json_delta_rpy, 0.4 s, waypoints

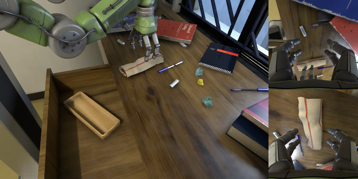R 490 -37 877, 0 0 -100, -24 97 0, 81, tips 18 -49 147, 18 48 147, -18 49 147, -18 -49 147. L 498 163 916, 0 0 -100, 100 0 0, 72, tips 18 44 147, 18 -44 147, -18 -44 147, -18 44 147. Base. Camera 265 -617 1256, 22 69 -69, 95 -30 0

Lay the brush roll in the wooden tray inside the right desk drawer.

{"right": {"position": {"x": 0.6, "y": 6.4, "z": -61.7}, "rotation": {"roll": -0.1, "pitch": -0.1, "yaw": 4.3}, "grip": 0.65, "thumb": {"thumb_x": 0.0, "thumb_y": -0.2, "thumb_z": 0.0}, "index": {"index_x": 0.0, "index_y": 0.1, "index_z": 0.1}, "middle": {"middle_x": 0.0, "middle_y": 1.0, "middle_z": -0.3}, "ring": {"ring_x": 0.0, "ring_y": -0.9, "ring_z": -0.2}}, "left": {"position": {"x": -0.2, "y": -0.1, "z": 0.1}, "thumb": {"thumb_x": 0.0, "thumb_y": -0.6, "thumb_z": 0.0}, "index": {"index_x": 0.0, "index_y": 0.5, "index_z": 0.0}, "ring": {"ring_x": 0.0, "ring_y": 0.1, "ring_z": -0.1}}}
